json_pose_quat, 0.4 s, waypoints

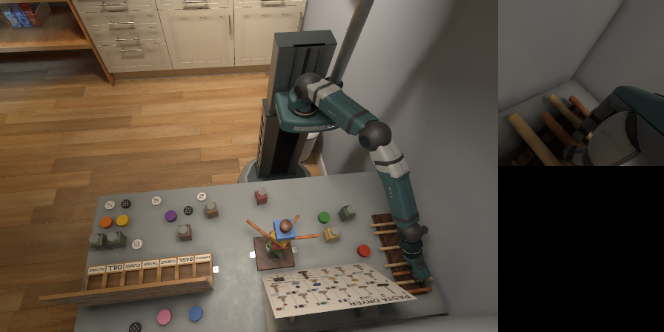R 754 313 28, 3 16 -99, 97 21 6, 0, tips 16 35 124, 17 56 125, 6 44 69. Base. Camera 838 -374 1115, -50 10 -86, 14 99 3
{"arm": {"position": [0.754, 0.313, 0.028], "rotation": [0.037, -0.623, -0.778, -0.070], "gripper": 0.000, "thumb": [0.016, 0.035, 0.124], "index": [0.017, 0.056, 0.125], "middle": [0.006, 0.044, 0.069]}, "base": [0.000, 0.000, 0.000]}

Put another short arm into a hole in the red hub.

{"arm": {"position": [0.754, 0.313, 0.035], "rotation": [0.036, -0.623, -0.778, -0.070], "thumb": [0.016, 0.052, 0.118], "index": [0.019, 0.041, 0.118], "middle": [0.006, 0.044, 0.065]}}
